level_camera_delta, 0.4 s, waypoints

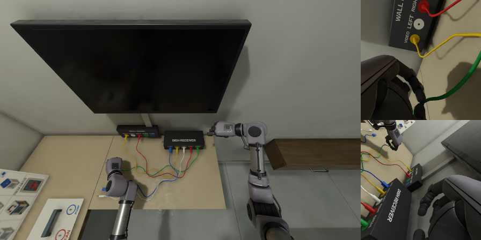R 188 612 326, -27 91 31, -95 -31 8, 10, tips 16 29 108, 22 64 109, 5 43 74, -11 40 66, -27 38 60. L -402 757 191, -63 77 11, 3 17 -99, 0, tips 14 -38 108, 21 -53 110, 5 -45 63, -12 -43 56, -28 -40 51. Base. Head 0 55. Camera 809, 0 82 57, 100 0 0

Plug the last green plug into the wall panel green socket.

R500500500500500500501t500500500i500500500m500500500r500500500l500500499 L545468533497533493500t503488495i499511493m500500500r500500500l500500500 B500500500
